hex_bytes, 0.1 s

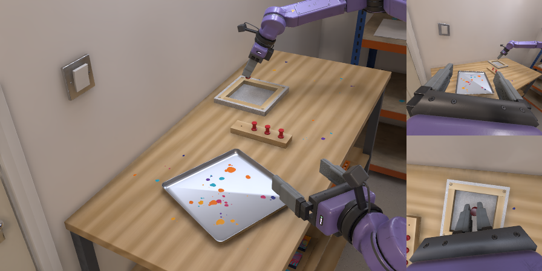R 122 727 1450, -41 91 10, 25 0 97, 15. L 151 518 617, -46 7 89, 89 5 46, 94. Base. Camera 819, -3 56 83, 100 5 0

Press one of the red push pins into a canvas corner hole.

8099108557DD7FE864FFF800800800800800800000800800800
